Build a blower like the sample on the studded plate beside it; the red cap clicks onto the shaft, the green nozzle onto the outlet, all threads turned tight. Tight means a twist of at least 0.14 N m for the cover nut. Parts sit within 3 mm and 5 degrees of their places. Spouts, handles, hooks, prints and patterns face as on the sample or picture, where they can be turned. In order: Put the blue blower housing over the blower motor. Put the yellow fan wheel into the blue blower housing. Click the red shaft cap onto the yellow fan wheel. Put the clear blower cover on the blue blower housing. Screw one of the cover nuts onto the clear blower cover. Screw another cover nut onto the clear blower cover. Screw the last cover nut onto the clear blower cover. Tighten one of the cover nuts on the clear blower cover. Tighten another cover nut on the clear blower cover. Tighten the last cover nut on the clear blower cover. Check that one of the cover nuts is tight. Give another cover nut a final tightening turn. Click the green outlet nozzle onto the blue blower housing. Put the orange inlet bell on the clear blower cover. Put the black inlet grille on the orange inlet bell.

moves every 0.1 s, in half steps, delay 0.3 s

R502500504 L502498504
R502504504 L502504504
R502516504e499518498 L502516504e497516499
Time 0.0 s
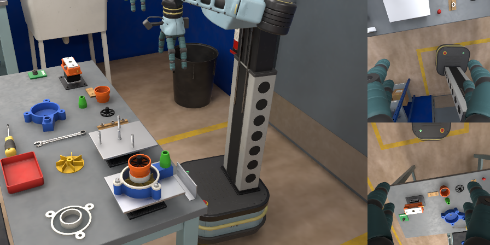C532 R457620646500600500531500405112t519434631i519566631m481566631r481434631e458576722 L494637562500600500469500595112t519566631i519434631m481434631r481566631e567594541

R502534504e499536498 L501534502e498532501
R502552504e499552498 L501550502e498548501
R501564502e497560499 L501562502e500556500
R501560502e497558499 L502560504e500554500
R502552504e500552500 L502552504e498550501
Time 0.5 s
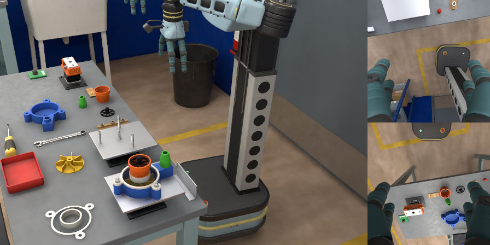C532 R457624646500600500531500405112t519434631i519566631m481566631r481434631e458578722 L494640562500600500469500595112t519566631i519434631m481434631r481566631e567596541

R502550504e500552500 L502550504e498552501
R502552504e500554500 L504550503e497552499
R501546502e501550497 L503544501e497550499
R501530502e501540497 L501530502e496540500
hold
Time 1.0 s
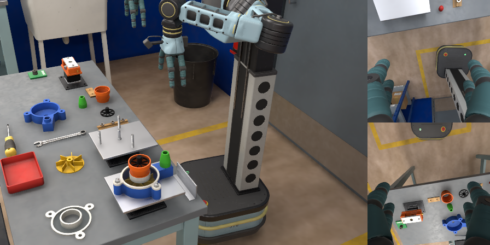C532 R457636646500600500531500405112t519434631i519566631m481566631r481434631e457590722 L494653562500600500469500595112t519566631i519434631m481434631r481566631e567607541

hold
hold
hold
hold
hold
